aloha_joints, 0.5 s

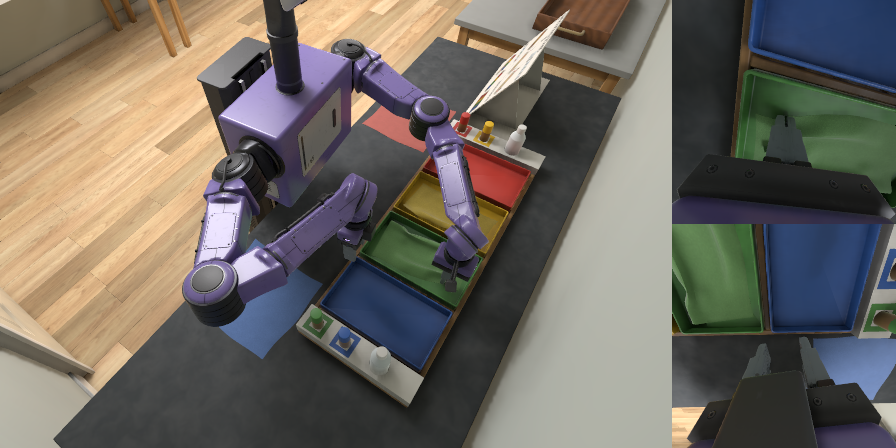R joints 108 64 77 142 -50 -104 105, 322 -176 937, 0 0 -100, 8 -100 0, 44. L joints 85 -9 83 47 60 98 -64, 553 -93 840, 0 0 -100, -100 2 0, 2. Torso joints 709. Base. Camera 555 -632 1800, -30 48 -83, 87 50 -3
[1.478, -0.165, 1.449, 0.826, 1.052, 1.718, -1.116, 0.02, 1.879, 1.118, 1.349, 2.479, -0.876, -1.817, 1.828, 0.47, 0.709, 0.000, 0.000, 0.000]

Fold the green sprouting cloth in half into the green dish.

[1.471, -0.197, 1.447, 0.786, 1.054, 1.716, -1.124, 0.05, 1.879, 1.119, 1.349, 2.477, -0.875, -1.817, 1.827, 0.47, 0.709, 0.000, 0.000, 0.000]
